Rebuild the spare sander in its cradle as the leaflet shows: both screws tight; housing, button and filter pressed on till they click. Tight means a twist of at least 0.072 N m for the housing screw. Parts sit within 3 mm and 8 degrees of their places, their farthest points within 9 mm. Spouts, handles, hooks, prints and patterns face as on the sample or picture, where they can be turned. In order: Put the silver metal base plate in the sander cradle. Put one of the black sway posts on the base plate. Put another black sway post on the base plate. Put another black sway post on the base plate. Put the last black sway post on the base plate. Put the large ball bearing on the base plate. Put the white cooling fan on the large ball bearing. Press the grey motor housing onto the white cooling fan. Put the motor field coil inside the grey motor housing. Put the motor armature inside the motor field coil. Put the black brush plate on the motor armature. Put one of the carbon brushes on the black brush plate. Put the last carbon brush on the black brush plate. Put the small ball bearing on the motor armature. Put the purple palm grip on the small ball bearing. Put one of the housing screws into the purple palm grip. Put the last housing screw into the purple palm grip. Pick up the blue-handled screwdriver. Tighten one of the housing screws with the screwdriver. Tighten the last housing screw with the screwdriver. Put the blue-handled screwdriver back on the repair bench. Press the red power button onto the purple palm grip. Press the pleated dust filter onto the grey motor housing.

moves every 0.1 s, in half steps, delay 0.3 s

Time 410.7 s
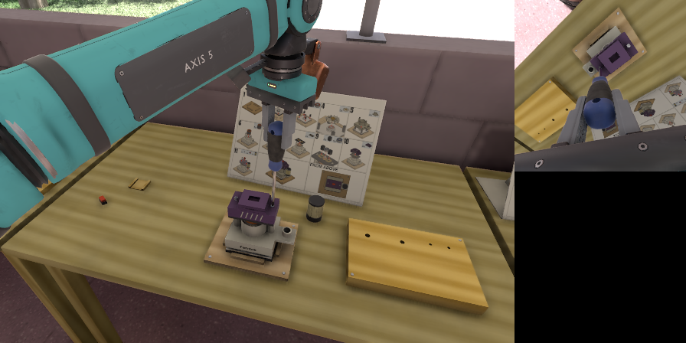C537 R513573368500600500431500572031

R498502498502658500500
R496502498502650500500
R498502499502610499500
R497502499500566500500
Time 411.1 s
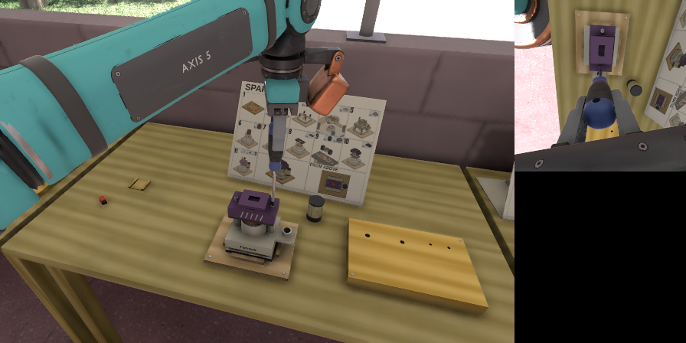C537 R513573367500600500507500600031

hold
hold
hold
hold
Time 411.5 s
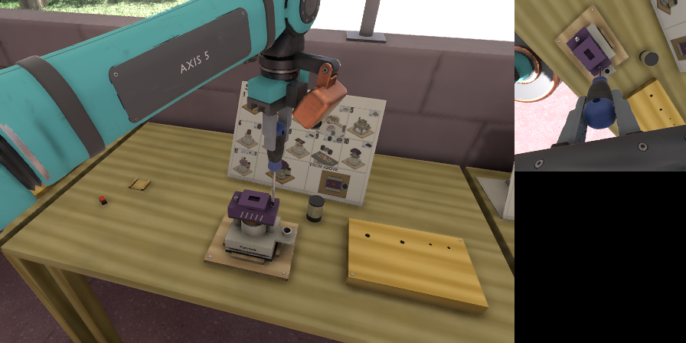C537 R513573367500600500565500576031

R499500499501494499500
R499496499500488500500
R499484499500486500500
R497472500500486500500
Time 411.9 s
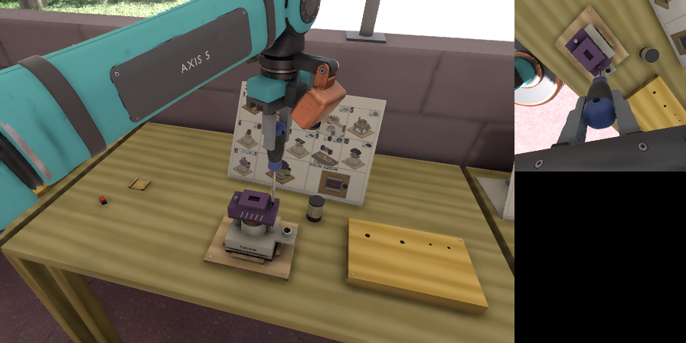C537 R513573367500600500568500573031

R494460500502474499500
R488460502502454499500
R482470503500420500500
R476482504500392500500
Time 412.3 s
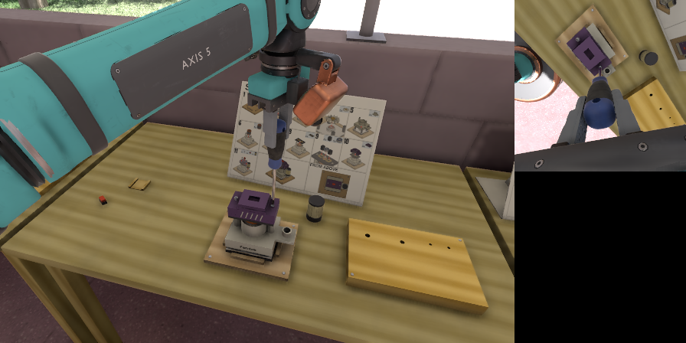C537 R513571367500600500563500578031

R471492504500370500500
R470496504500360500500
R468496505500356500500
R468496507500354500500
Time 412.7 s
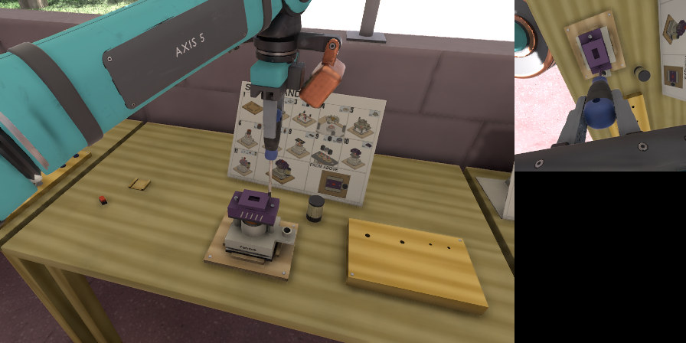C537 R510567368500600500525500597031

R468496507500354500500
R469496506500352500500
R469498505500352500500
R467498506500352500500
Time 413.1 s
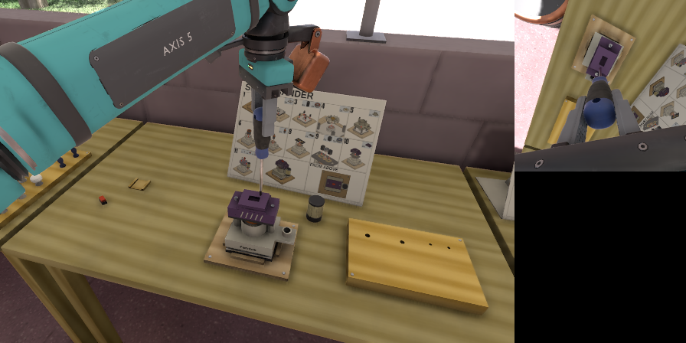C537 R506567369500600500450500587031

R468498505500352500500
R468496505500352500500
R469498507500352500500
R468498506500354502500
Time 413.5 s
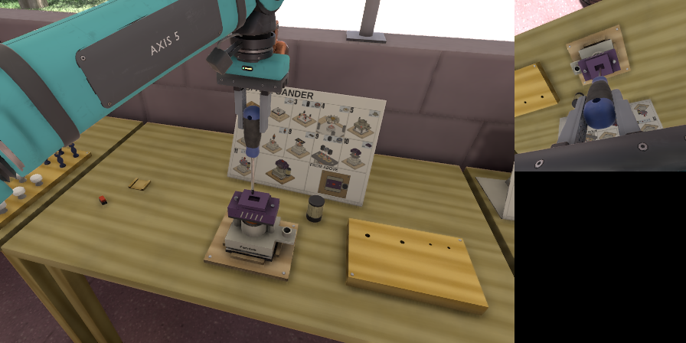C537 R501567370500600500403500524031

R469498506499354502500
R471498506499358502500
R474500505500376500500
R479504503500400500500
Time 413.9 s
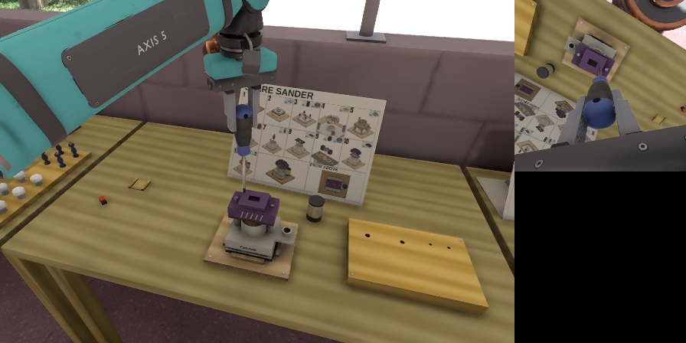C537 R496567372500600500415500448031

R485512502500434500500
R491518500500464500500
R496516499
hold
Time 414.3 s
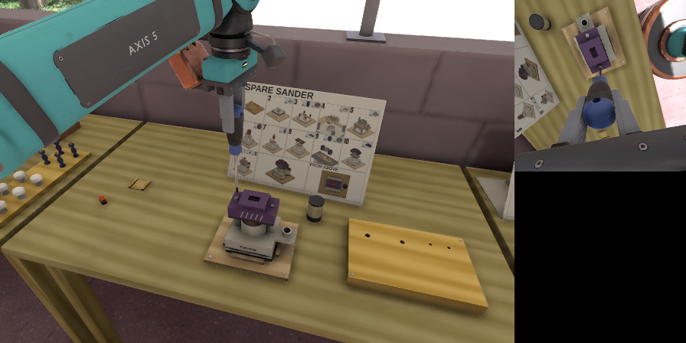C537 R492568373500600500465500406031

R499502498500498500500
R499498498
hold
hold
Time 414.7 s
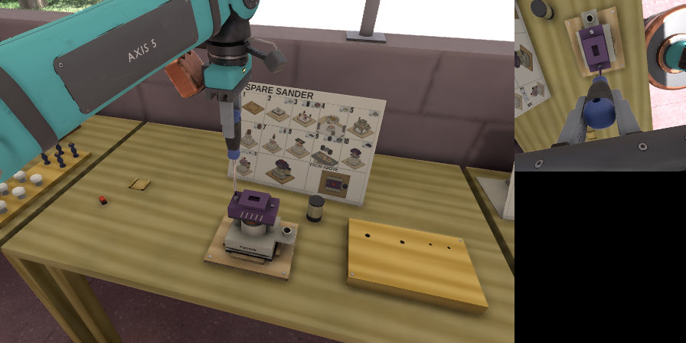C537 R492570373500600500475500403031

R500498498500496500500
R500500498500492500500
R500504500
R500508500
R498510498
R498512498
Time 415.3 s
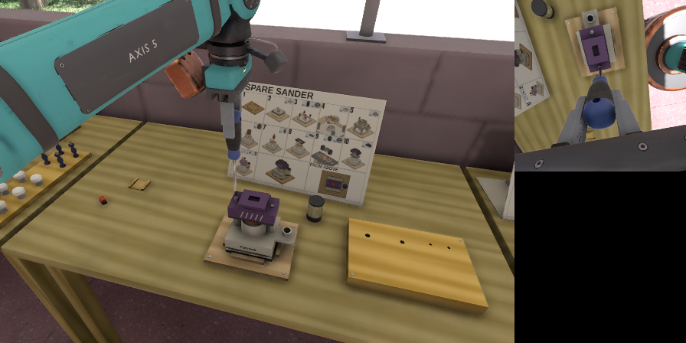C537 R492571373499600500477500403031

hold
hold
hold
R500500498500536500500
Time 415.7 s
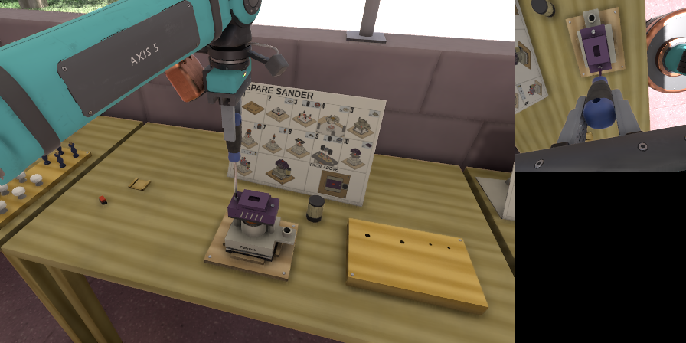C537 R492572373499600500479500402031

R500500498500574500500
R500500498500614500500
R501500497500638500500
R501500497500650500500
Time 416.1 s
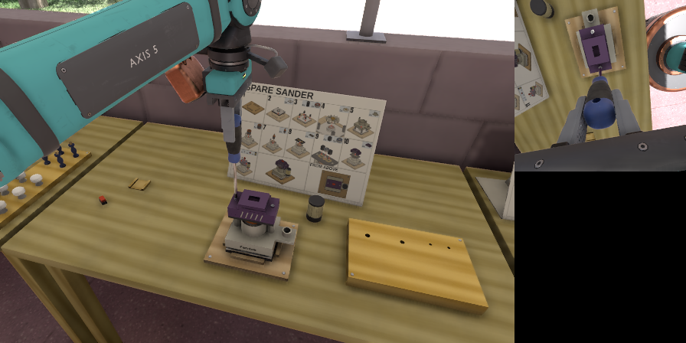C537 R492573373500600500472500404031

R500500497500654500500
R500500497500654500500
R501500498500656500500
R501500496500656500500
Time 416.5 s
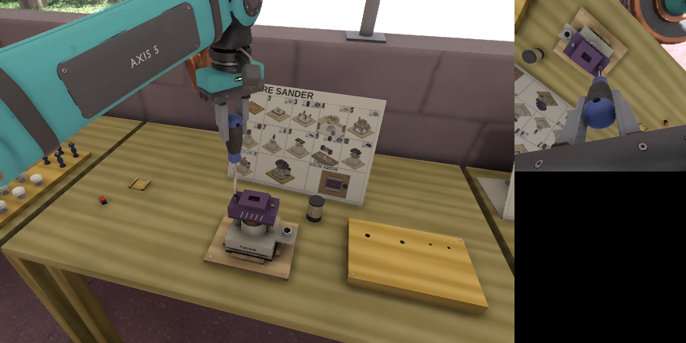C537 R492573373499600500416500446031

R500500496500656500500
R499500496500654500500
R499500496499652498500
R498500497500650500500
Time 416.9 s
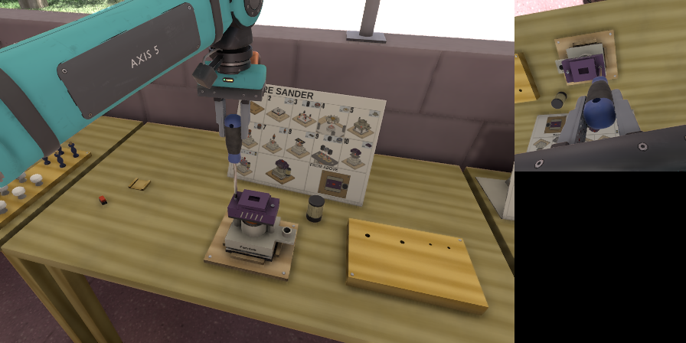C537 R493573373500600501404499527031

R499500496500648500500
R498500496500648500500
R497500497500648500500
R498500498500648500500
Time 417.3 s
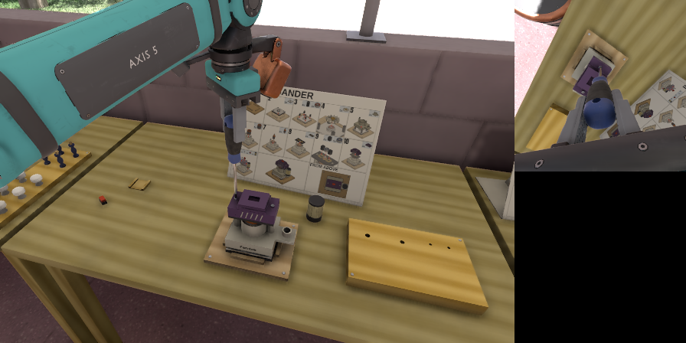C537 R493573373500600501454500589031

R498500498500648500500
R498500498500648500500
R497500499500648500500
R497500500500648500500
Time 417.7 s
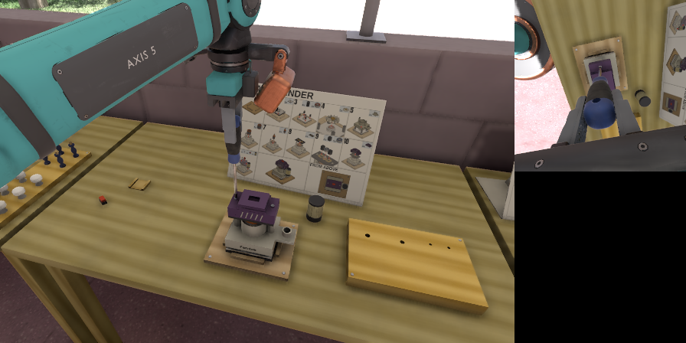C537 R492573372501600500532499595031

R499500499500648500500
R498500499500648500500
R498500499500628500500
R498500498500586500500
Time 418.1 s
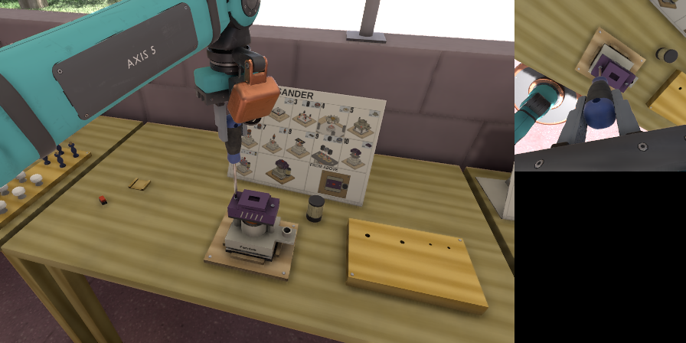C537 R492573372501600500590500543031

R498500498
hold
hold
hold
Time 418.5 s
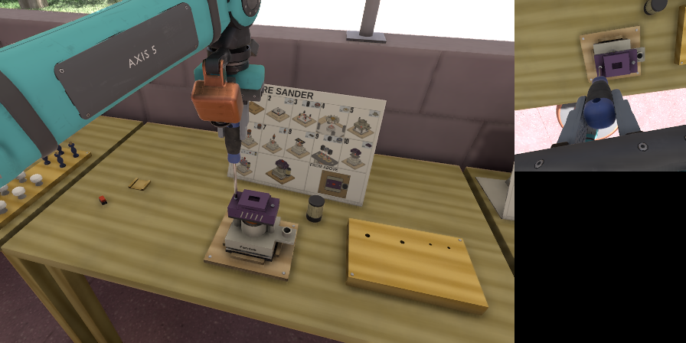C537 R492573373500600499598500480031

R500496498500492500500
R500492498500482500500
R500488498500468500500
R500486498500450500500
R498488498500420498500
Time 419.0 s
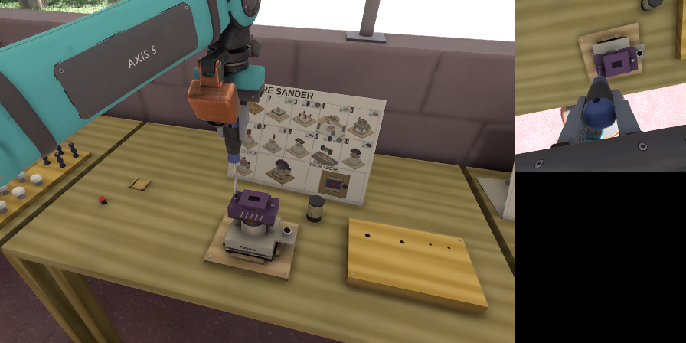C537 R492573372500600500597500477031

R500492498500388498500
R500494498500366498500
R501496496500354500500
R501496498500352500500
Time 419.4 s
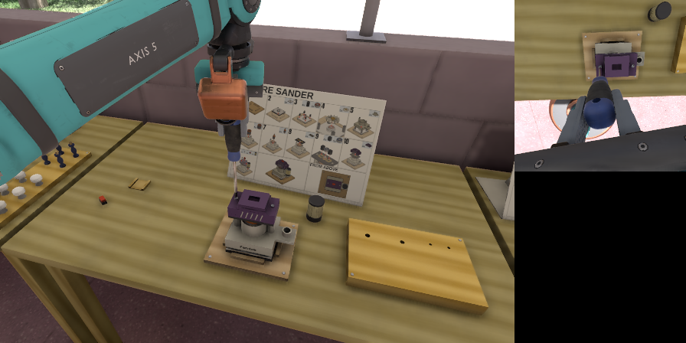C537 R492571372500600499600500500031

R501498498500350500500
R500498500500350500500
R499498498500350500500
R499496498500350500500
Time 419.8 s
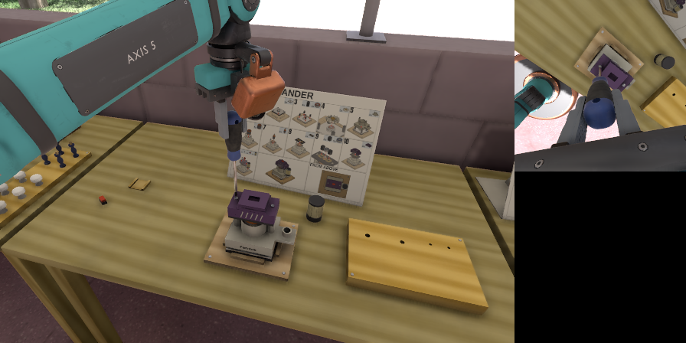C537 R492571372501600500573500568031

R500496498500350500500
R500496500500350500500
R498498500500350500500
R497498501500350500500
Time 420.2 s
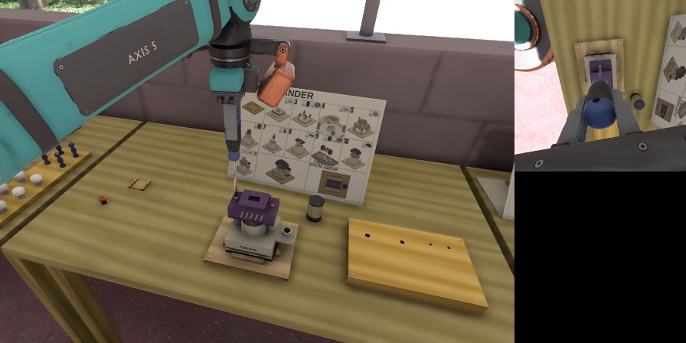C537 R492571373500600500501500600031

R497498501502348501500
R497496500500348500500
R497496499500348500500
R497496499500350500500
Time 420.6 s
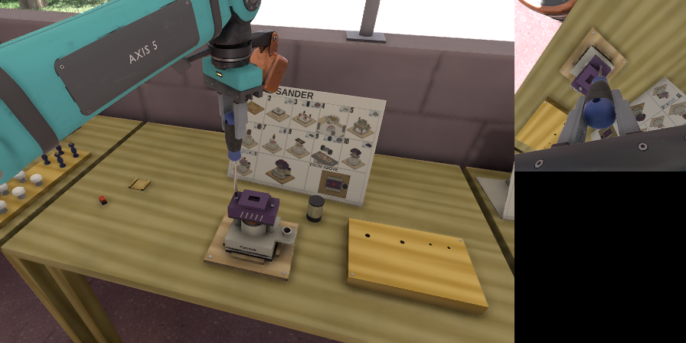C537 R493571373500600500428500570031

R498498498500350500500
R498498498500350500500
R497498497500350500500
R496500498500350500500
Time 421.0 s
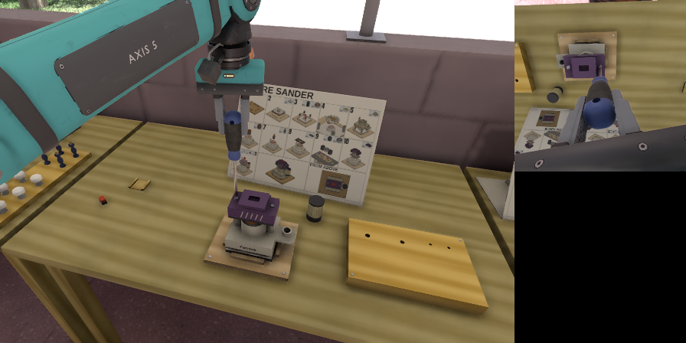C537 R492571373500600500400500495031

R497504498499354502500
R497508497498378501500
R498512497498416501500
R499508498500484500500
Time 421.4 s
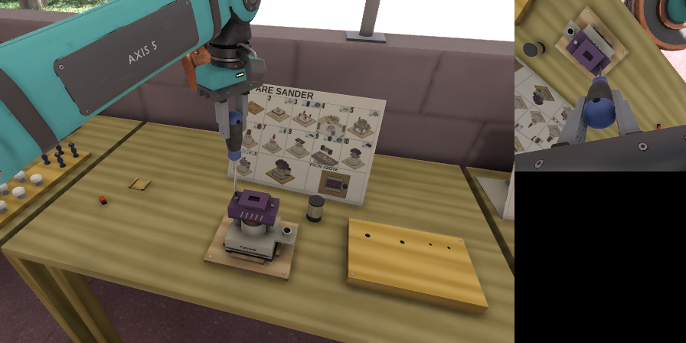C537 R492571373500600501435500424031

R500504498500548500500
R500500500500602500500
R500500500500632500500
R500500500500646500500
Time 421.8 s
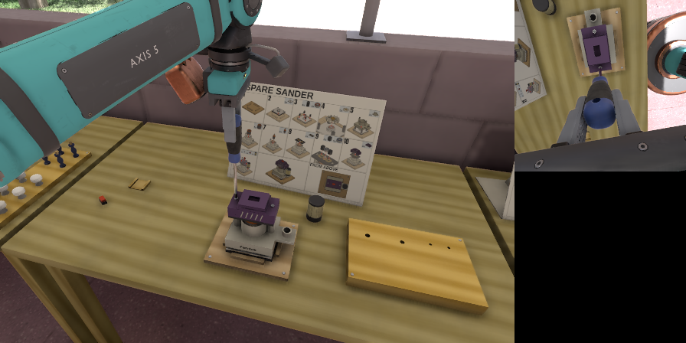C537 R492573373499600500482500402031

R501500497500652500500
R500500497500654500500
R499500497500654500500
R499500497500654500500
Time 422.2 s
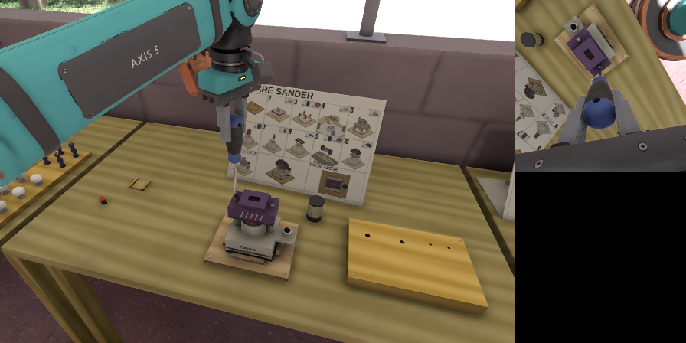C537 R492573373499600500430499429031

R501500496500652500500
R500500496500652500500
R499500496500652500500
R498500496499654498500
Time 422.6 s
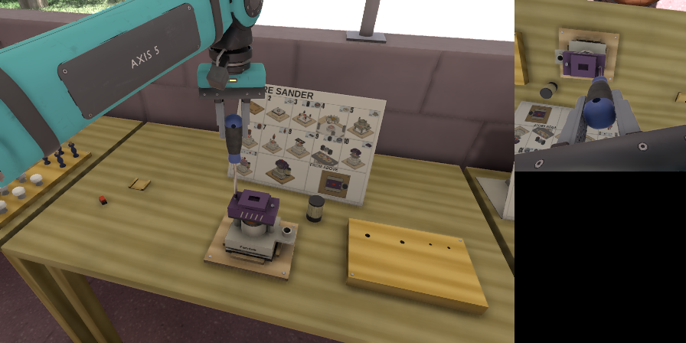C537 R492573373500600500400500503031

R498500497499654498500
R498500496500654500500
R497500496500652500500
R499500497500652500500
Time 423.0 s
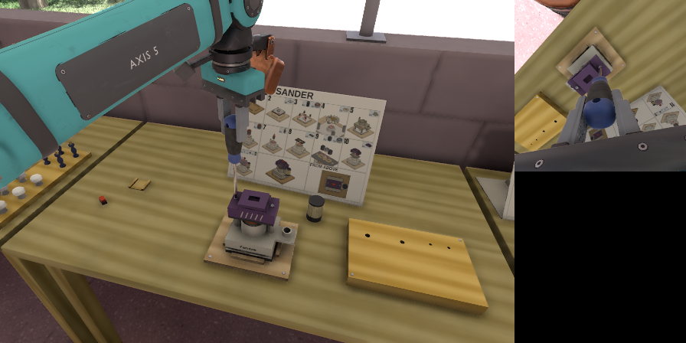C537 R493573373500600501434499575031

R498500498500652500500
R498500498500652500500
R497500499500652500500
R496500498500652500500
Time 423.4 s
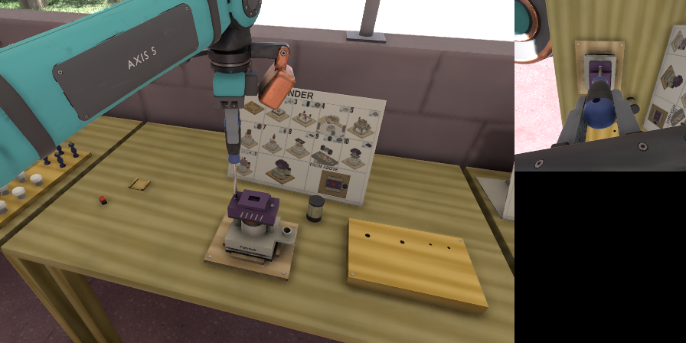C537 R492573372501600501511499599031

R496500498500652500500
R498500499500652500500
R498500499500644500500
R498500500500606500500
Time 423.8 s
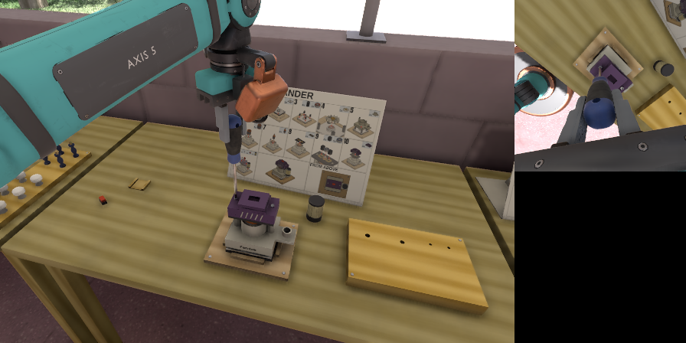C537 R492573372501600500586500551031

R498500498500562500500
hold
hold
hold
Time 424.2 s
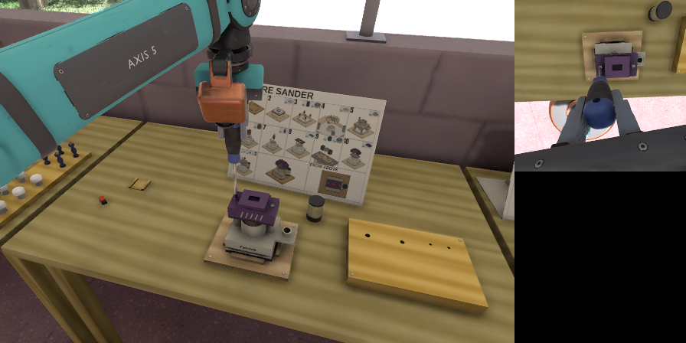C537 R492573372500600499599500487031

hold
R500496498500490500500
R500492498500482500500
R500488498500466500500
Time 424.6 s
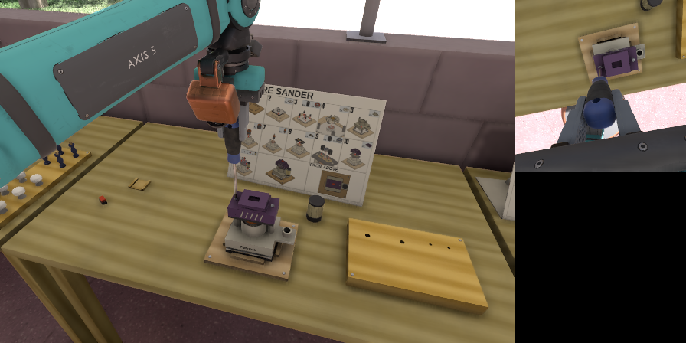C537 R492573372500600500597500476031

R500486498500450500500
R500488498500418500500
R500492498500388500500
R500494498500366498500
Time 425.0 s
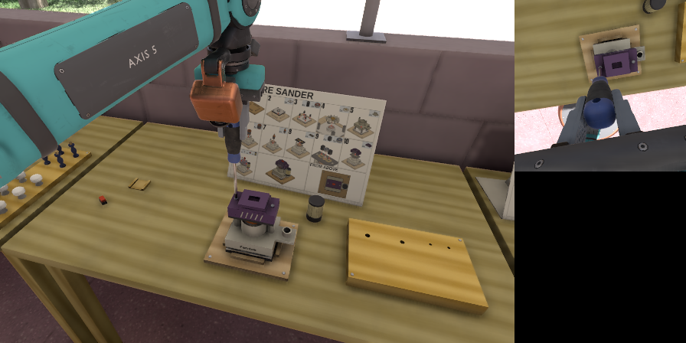C537 R492572372500600500599500483031

R500496498500354498500
R499496497501352498500
R499498497500350500500
R501498499500350500500
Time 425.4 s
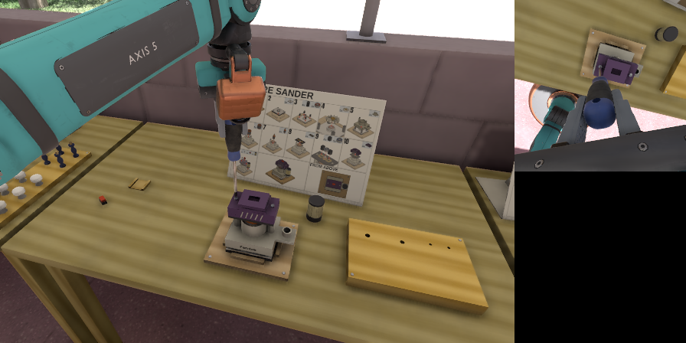C537 R492571372500600500594500534031

R500498500500350500500
R500496500500350500500
R498496500500350500500
R498496500500350500500
